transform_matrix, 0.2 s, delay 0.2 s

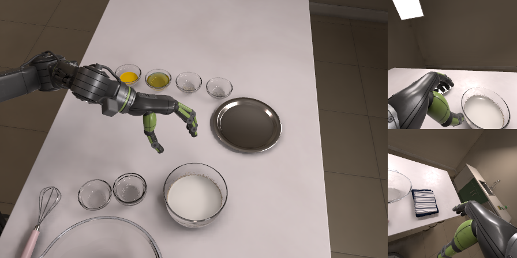R 360 7 397, 0 0 -100, 100 0 0, 96, tips 15 -12 123, 21 106 124, 4 106 125, -13 107 122, -28 104 102. L 352 646 158, 54 10 -83, -19 -95 -24, 68, tips 15 -5 124, 21 -89 126, 4 -88 125, -12 -88 121, -28 -91 109. Camera 726 372 839, -44 39 -81, 60 80 5
right matrix: 0.000 1.000 0.000 0.360 1.000 0.000 0.000 0.007 0.000 0.000 -1.000 0.397; gripper: 0.096; thumb: 0.015 -0.012 0.123; index: 0.021 0.106 0.124; middle: 0.004 0.106 0.125; ring: -0.013 0.107 0.122; little: -0.028 0.104 0.102
left matrix: 0.817 -0.189 0.545 0.352 -0.288 -0.952 0.102 0.646 0.499 -0.240 -0.832 0.158; gripper: 0.068; thumb: 0.015 -0.005 0.124; index: 0.021 -0.089 0.126; middle: 0.004 -0.088 0.125; ring: -0.012 -0.088 0.121; little: -0.028 -0.091 0.109

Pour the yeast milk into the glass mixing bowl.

right matrix: 0.000 1.000 0.000 0.360 1.000 0.000 0.001 0.007 0.001 0.000 -1.000 0.397
left matrix: 0.765 -0.428 0.482 0.365 -0.548 -0.825 0.138 0.625 0.339 -0.370 -0.865 0.159; gripper: 0.069; index: 0.021 -0.089 0.125; middle: 0.005 -0.089 0.125; ring: -0.012 -0.089 0.121; little: -0.027 -0.090 0.110
